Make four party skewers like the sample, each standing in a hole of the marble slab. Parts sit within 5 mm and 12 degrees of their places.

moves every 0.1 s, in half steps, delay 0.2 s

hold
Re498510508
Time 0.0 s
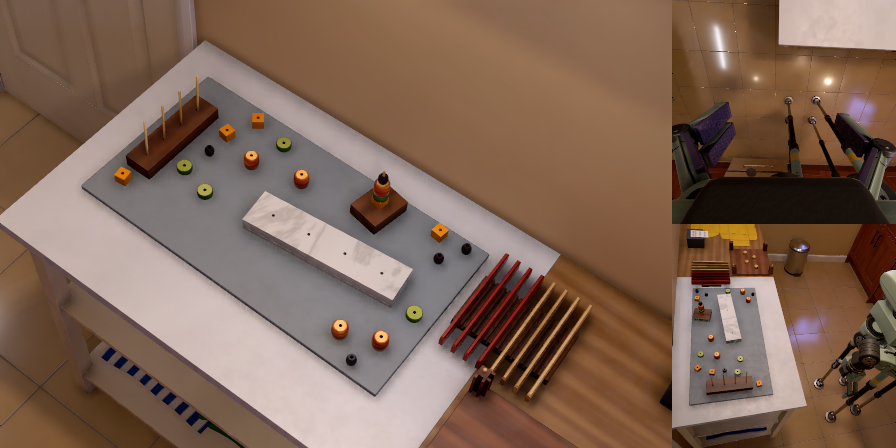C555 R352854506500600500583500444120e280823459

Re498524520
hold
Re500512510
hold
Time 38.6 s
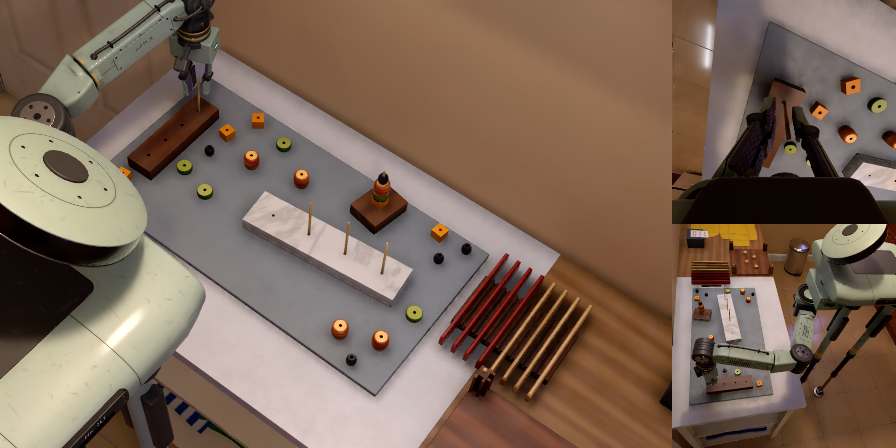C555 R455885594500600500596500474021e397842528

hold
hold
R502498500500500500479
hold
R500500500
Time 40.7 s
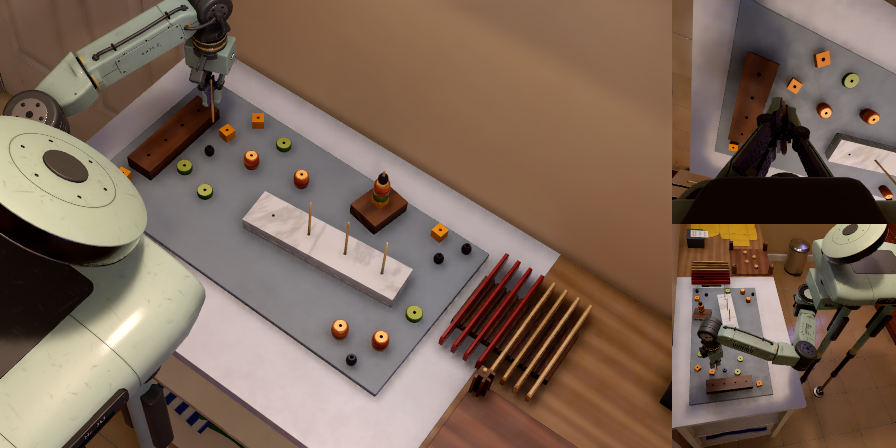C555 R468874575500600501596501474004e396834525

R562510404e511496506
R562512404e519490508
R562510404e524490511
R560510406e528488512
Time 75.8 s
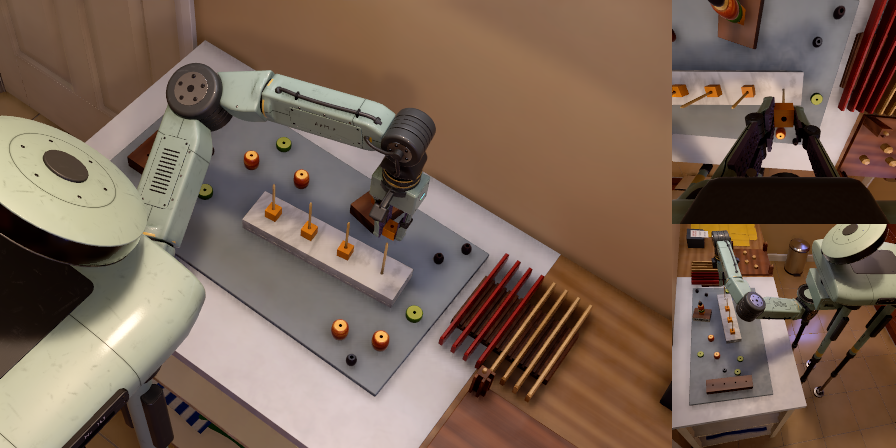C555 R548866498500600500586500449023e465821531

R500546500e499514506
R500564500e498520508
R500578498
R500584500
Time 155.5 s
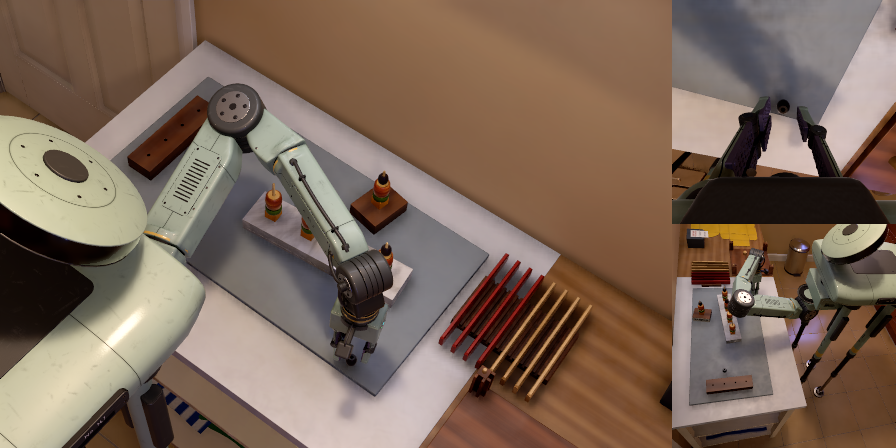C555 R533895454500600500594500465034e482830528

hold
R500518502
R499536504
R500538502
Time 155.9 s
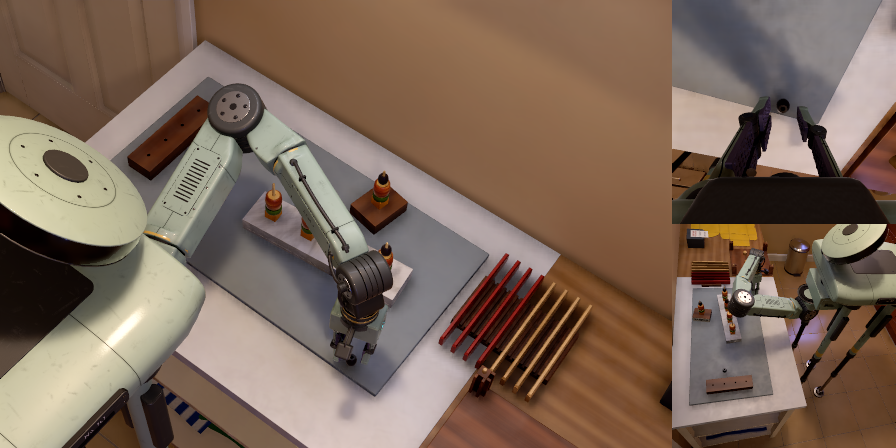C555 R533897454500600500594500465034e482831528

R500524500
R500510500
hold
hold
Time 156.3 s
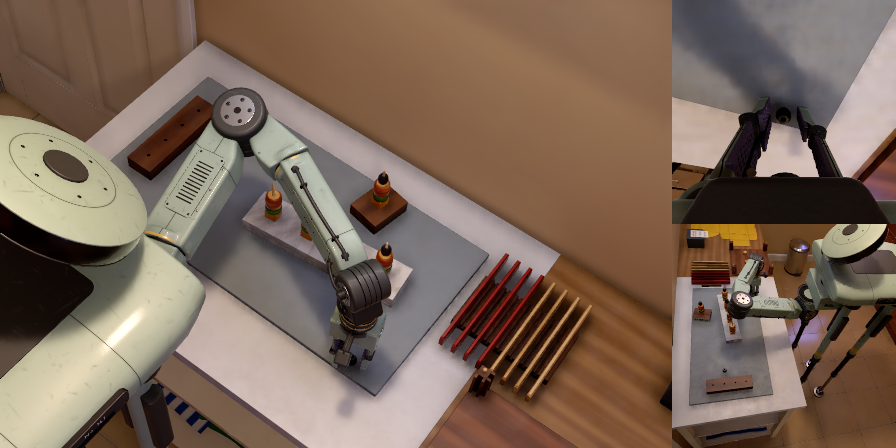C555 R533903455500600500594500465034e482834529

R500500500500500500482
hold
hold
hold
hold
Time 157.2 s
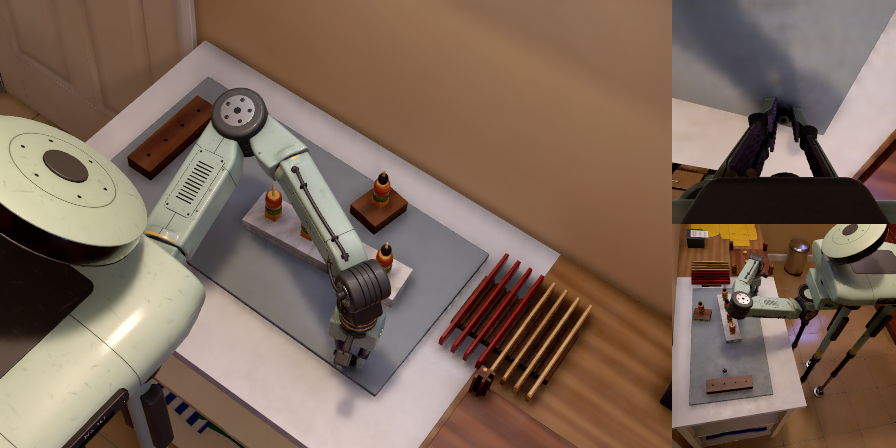C555 R533902455500600500594500465018e482834529

R492446529
R486434552e439476518
R480432569
R478434581
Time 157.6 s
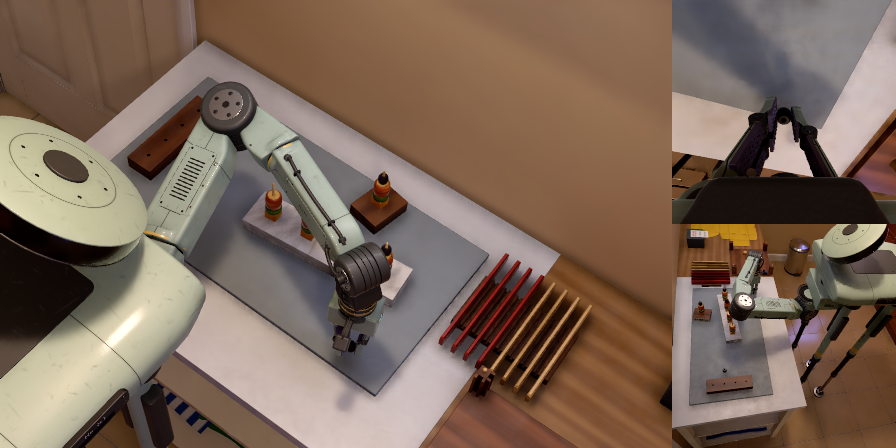C555 R531892461500600500594500465018e474830531

R477440587
R474444591
R473448595
R473452595
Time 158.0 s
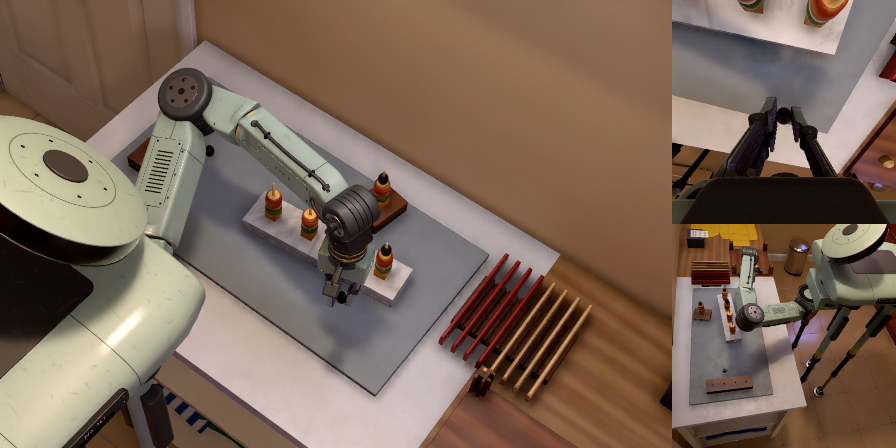C555 R526878479501600499594499465018e456829536

R473456597e430500504
R472460598e433498501
R472464600e430482492
R473470597e437480489
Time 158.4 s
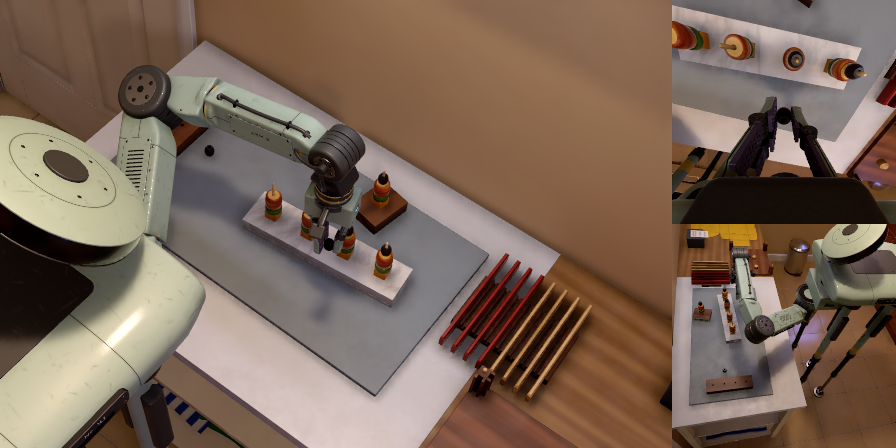C555 R520868499501600499594499465018e441830537

R477480583e454494493
R484490562
R490496541
R494498521
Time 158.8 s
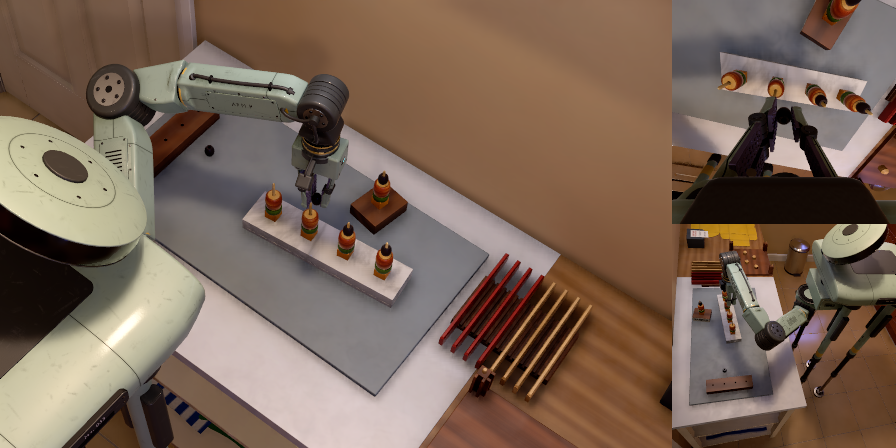C555 R514864517500600499594499465018e430829536

hold
hold
hold
hold
hold
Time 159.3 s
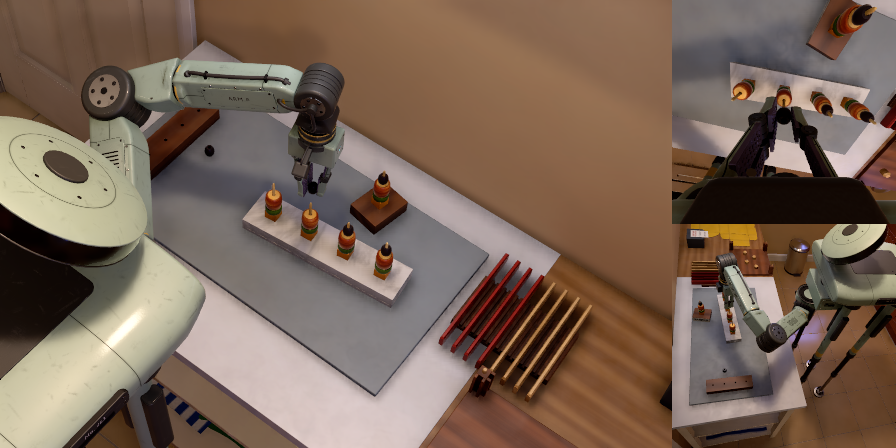C555 R514863520500600500594500465018e429830536

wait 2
R497516493
R496532487
R498536491
R498534498
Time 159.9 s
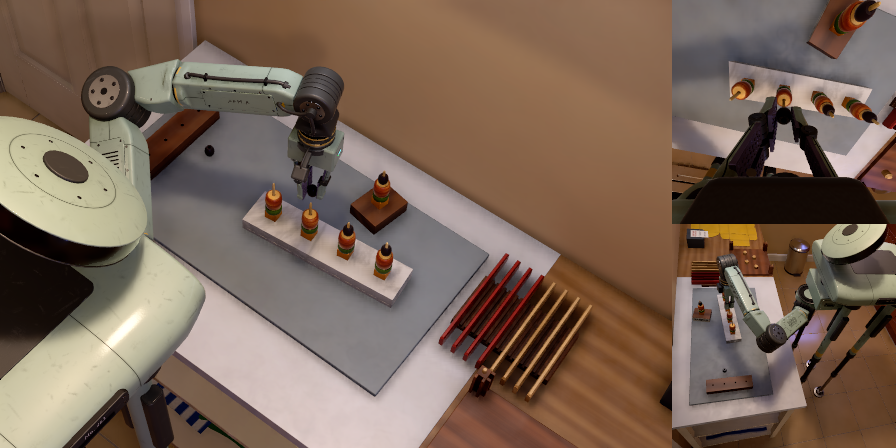C555 R513867518500600500594500465018e428831536

R498542500
R500548500e493518505
R500536500
R500518500500500500511
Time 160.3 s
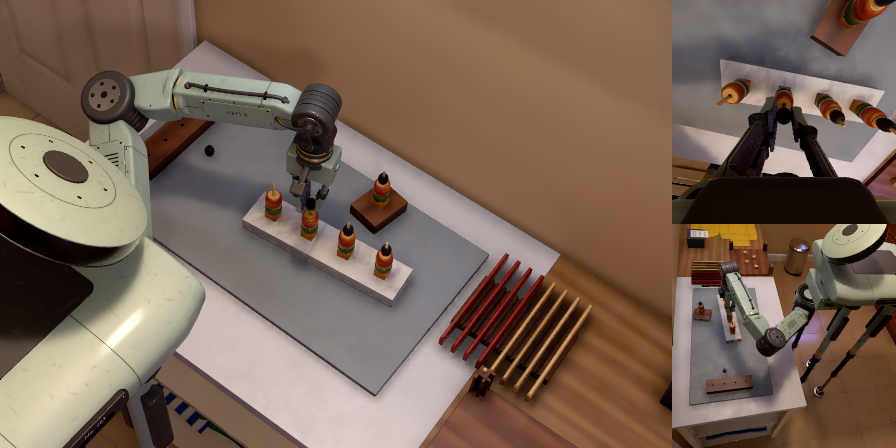C555 R513876518500600500594500465018e427835538

R500506500
hold
hold
hold
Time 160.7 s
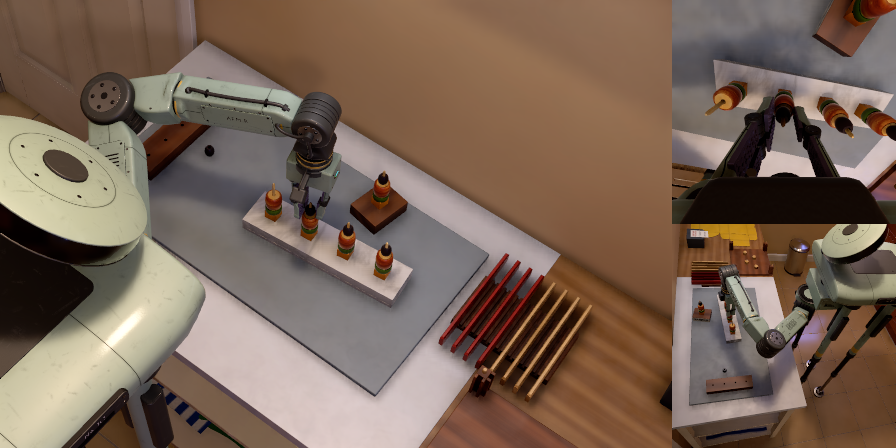C555 R513878518500600500594500465029e427836538

hold
R500484500
R500464500
R498440502
R490430508500502500505e494462487
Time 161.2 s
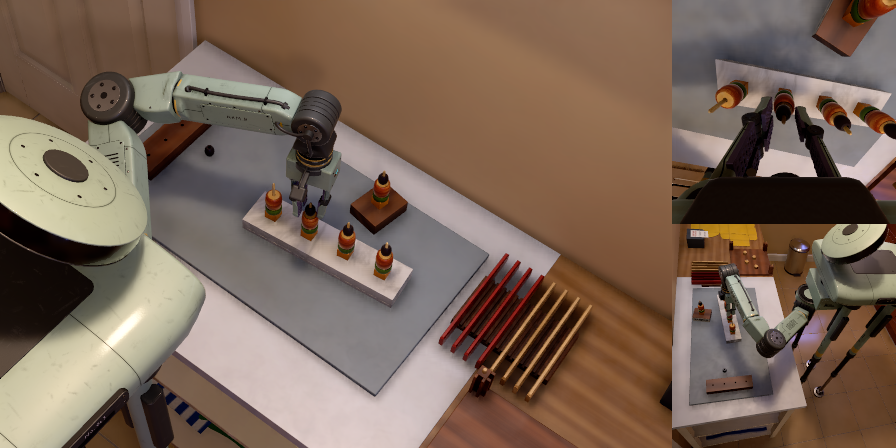C555 R513875518500600500594500465029e427835537

R469452535500504500500e460458478
R443486560500504500500e433484478
R431516572500506500500e424516485
R433538572500508500500e423514478
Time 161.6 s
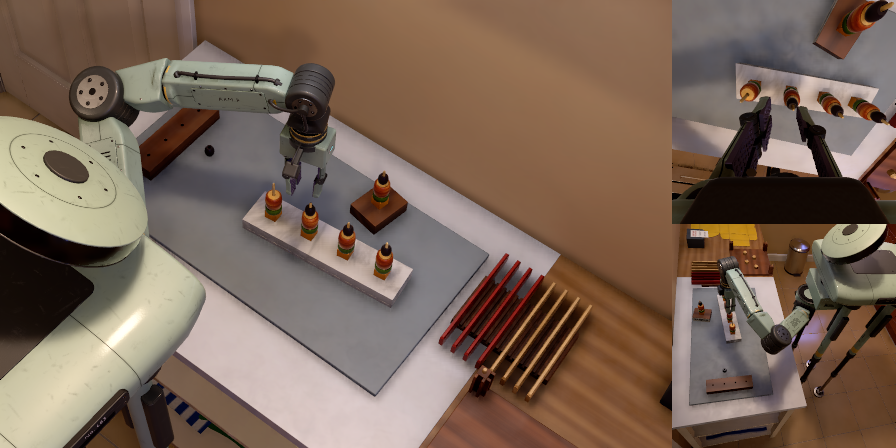C555 R506865525500600500593500463034e420828534

R433550568500508500500e427516477
R436550567502506500500e438532484
R436554567502506500500e441522478
R436556565500506502500e444508473
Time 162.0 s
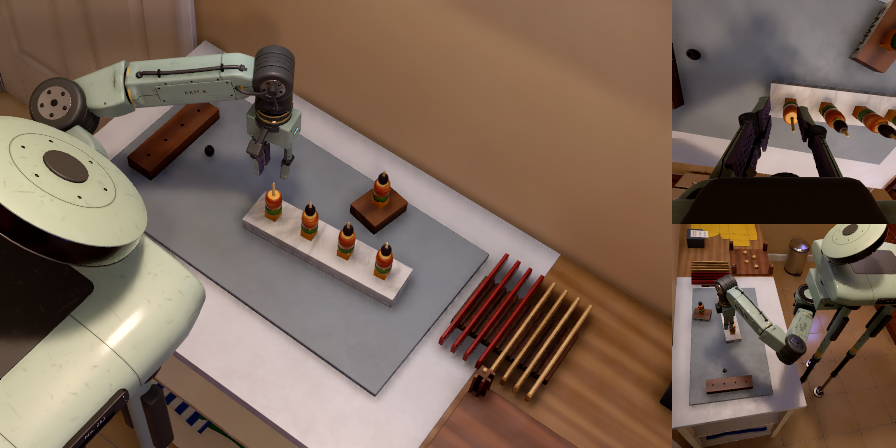C555 R492874540501600500591499458034e404834530

R436552565500506502500e450514476
R436550567502506500500
R436550567502506500500
R436548567502506500500
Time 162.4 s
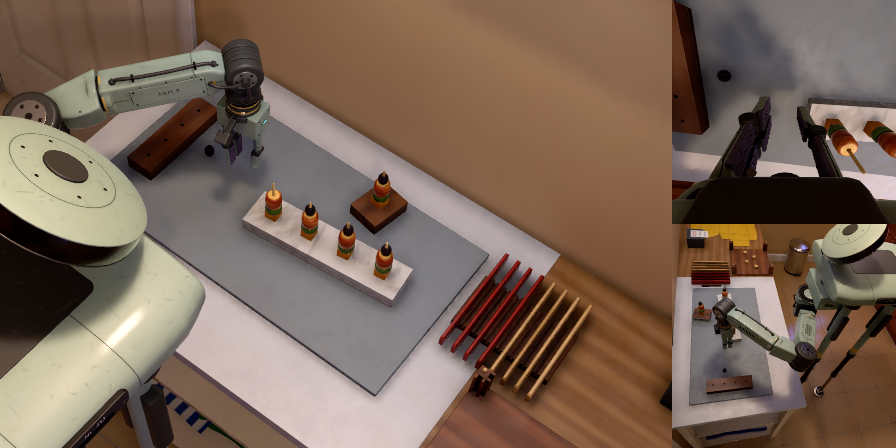C555 R478886554500600499588500453034e393839524

R443538560502506500500e474526487
R451528551e480514488
R466516536500504500500
R479508522
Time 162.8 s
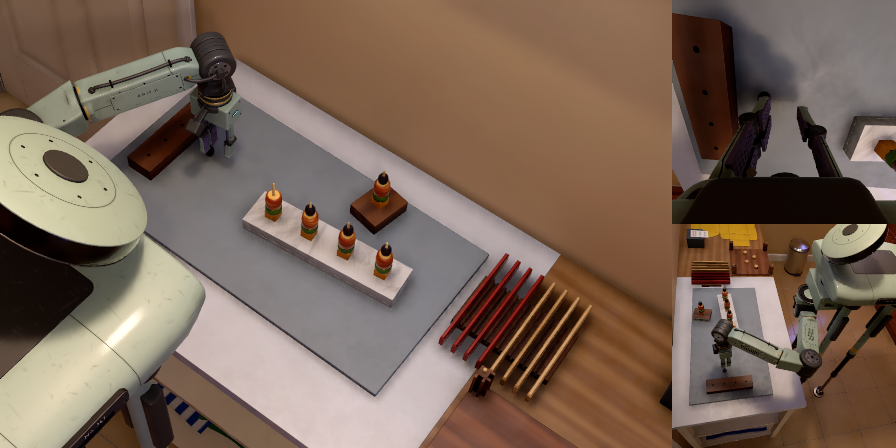C555 R465894567500600500587500450034e387845522

R492504511
hold
hold
hold
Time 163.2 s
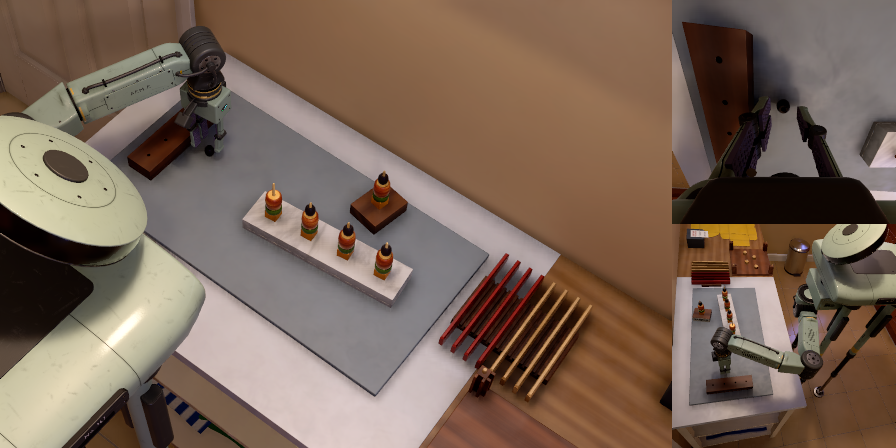C555 R462896570500600499586499449034e387846521

R500518498
R500536498
R500536500
R500524500
R500512500502500500500
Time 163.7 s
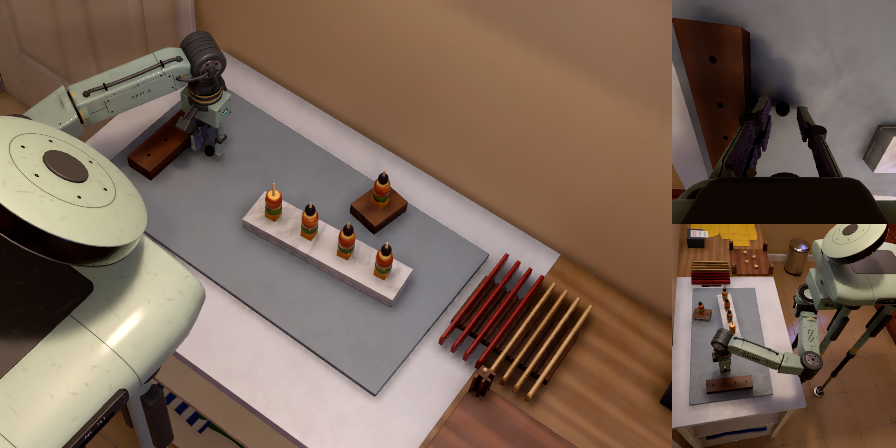C555 R462900569500600499586500449034e386849521

R500504500
hold
hold
R502488500
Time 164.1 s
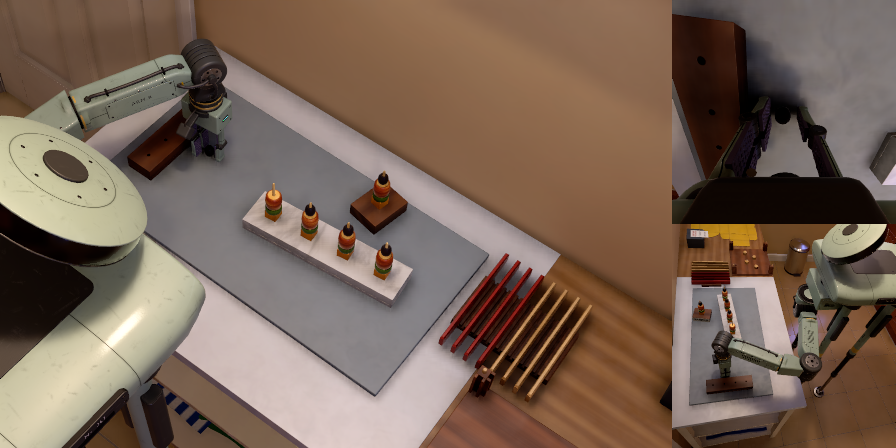C555 R462903569500600500586500449034e386850521

R505476503e507484504
R517466507e516476509
R528464514e529478518
R537472518e538482524
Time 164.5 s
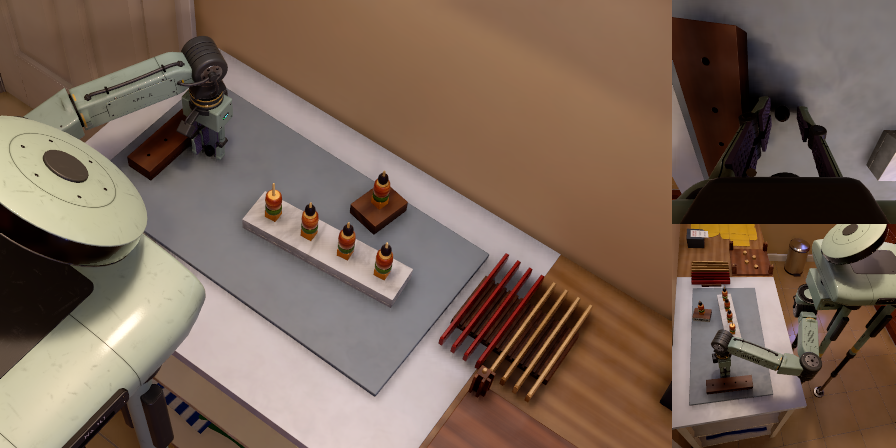C555 R463899570500600500586500449034e388847522

R541488518e538492524
R536500515e533498521
R522506511
R511506506
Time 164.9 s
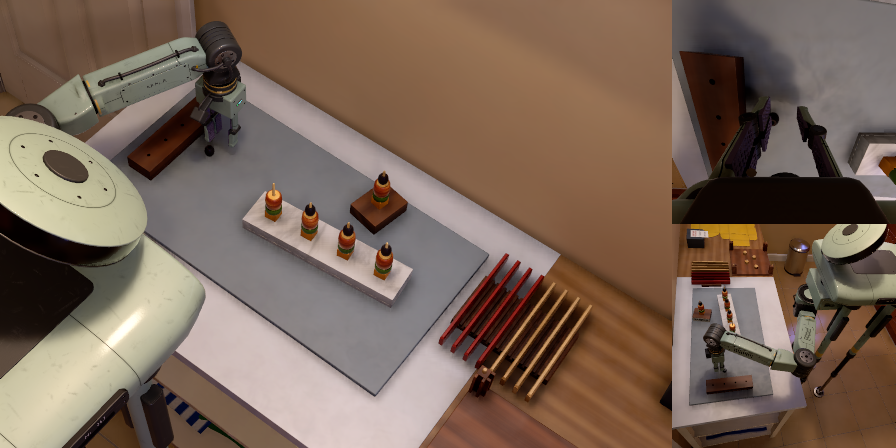C555 R471895574500600500586500449034e395845527

hold
R500500500
hold
hold
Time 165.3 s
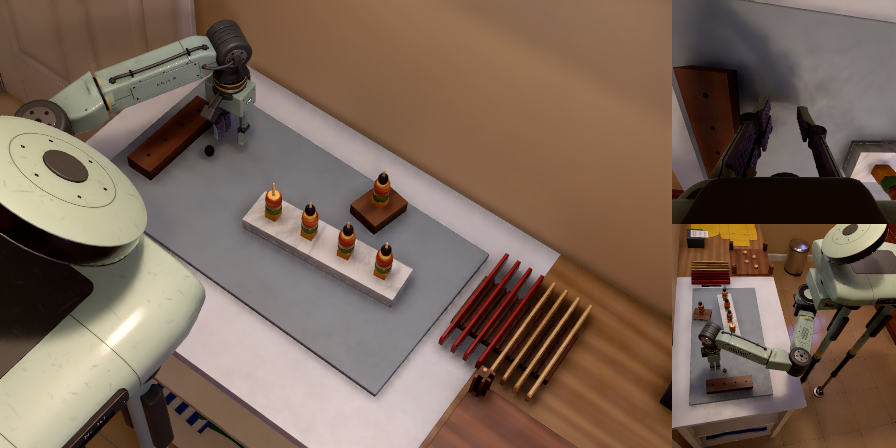C555 R473896575500600500586500449034e397845528

hold
R494490499
R487480495
R472478488
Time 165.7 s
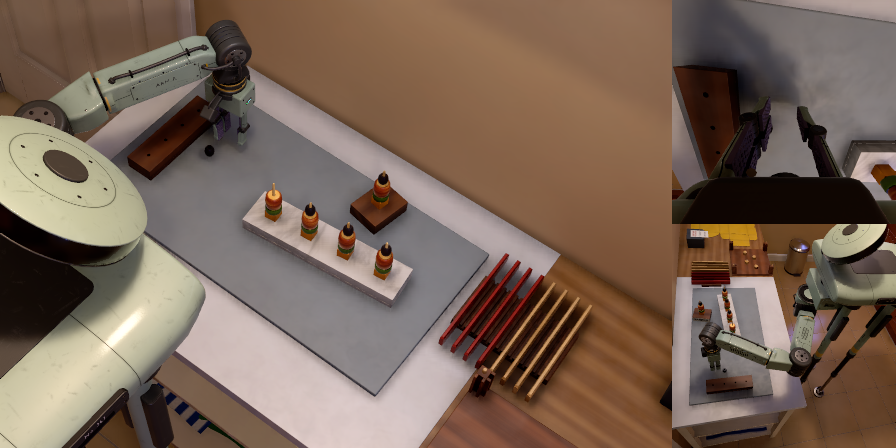C555 R473895575500600500586500449034e396845528

R461484482
R455508479
R459536480e460516474
R474550489e473518482
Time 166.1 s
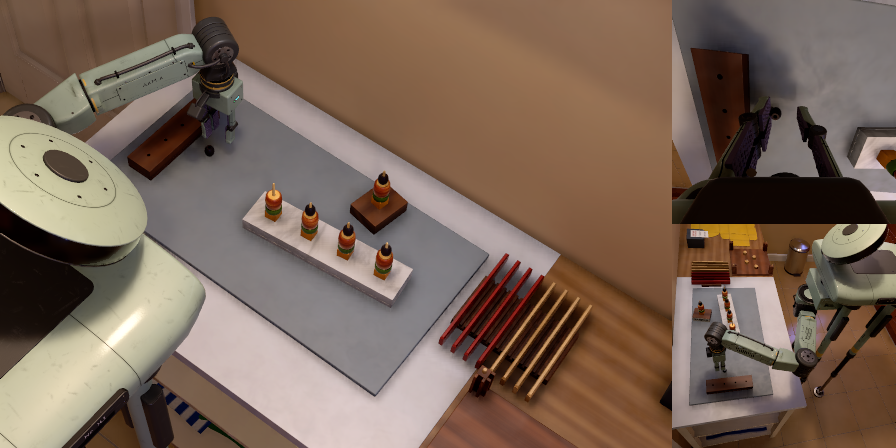C555 R465892571500600501586500449034e390845523

R489544496
R498532498
R500520500
R500510500
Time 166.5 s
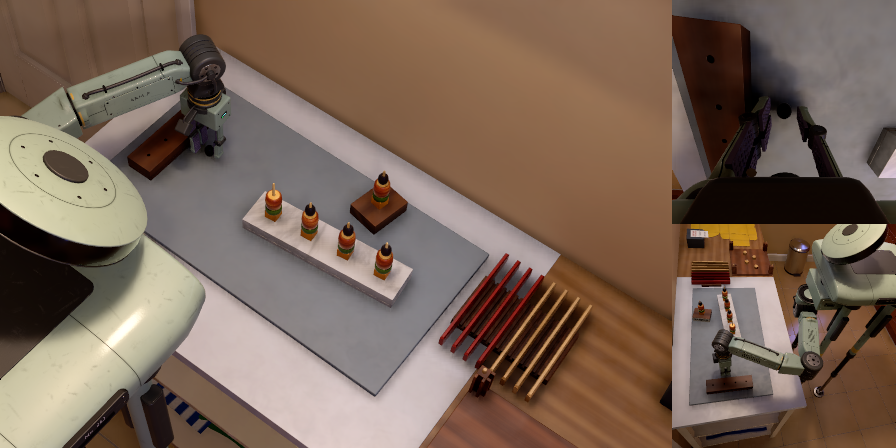C555 R462901569500600500586500449034e386849521

hold
R500500500
hold
R500500500500500500481
hold
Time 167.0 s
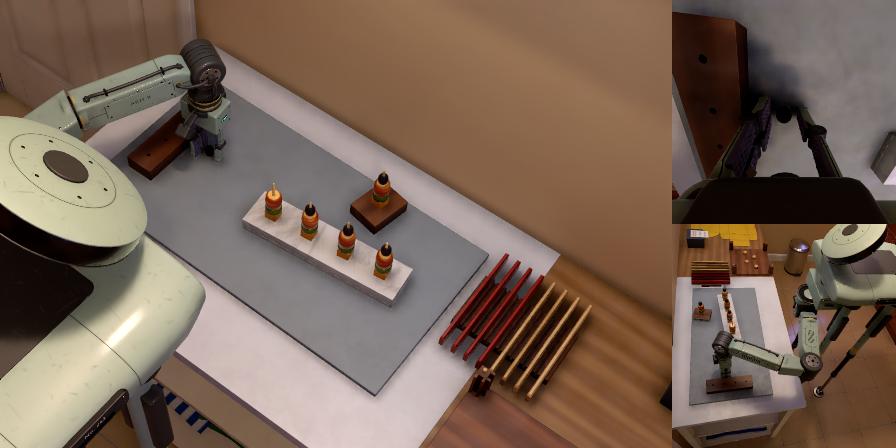C555 R462903569500600500586500449034e386850521

hold
hold
hold
hold
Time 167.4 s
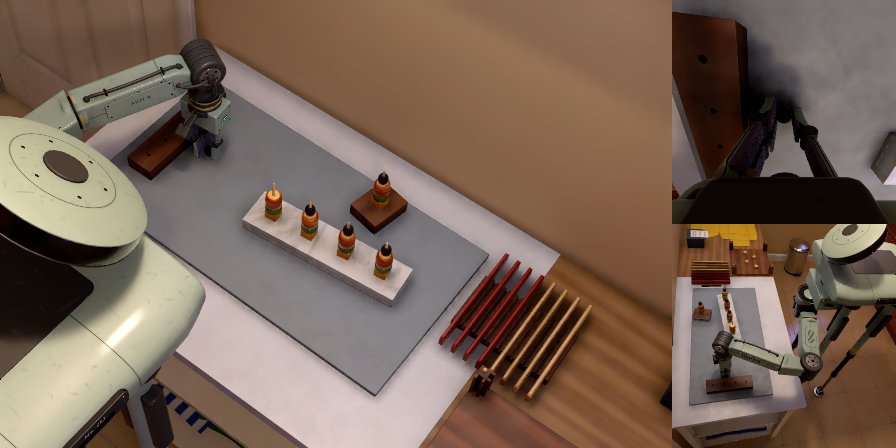C555 R462903569500600500586500449018e386850521

R500498500
R500488500
R503472496
R511452486
R524436474e512462502
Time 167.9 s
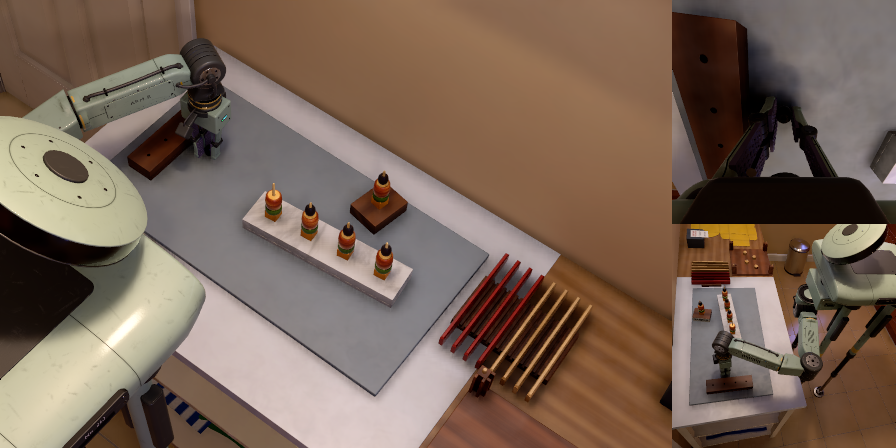C555 R462901569500600500586500449017e386848521

R537428458e519456506
R545426446e521456506
R551430439498500500500e525456507
R556432434e531454508
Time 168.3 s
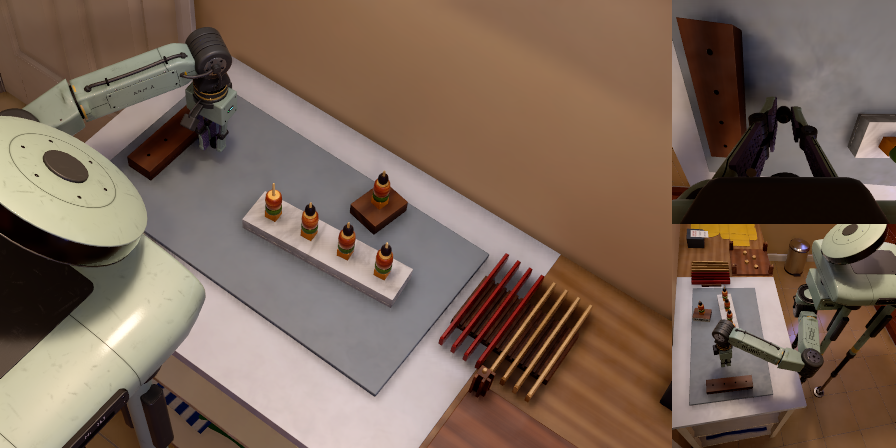C555 R468887562500600501586500449017e389840522

R558438432e536460511
R558444432e538462512
R561450429e543458511
R562456427e547458509
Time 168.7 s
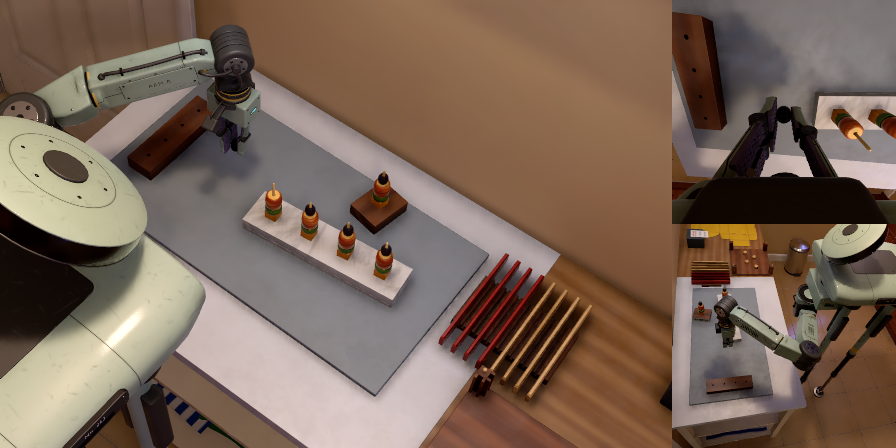C555 R480873548500600500586500449017e396831524

R556466434e545466509
R548478444e539474508
R534490462
R521496476
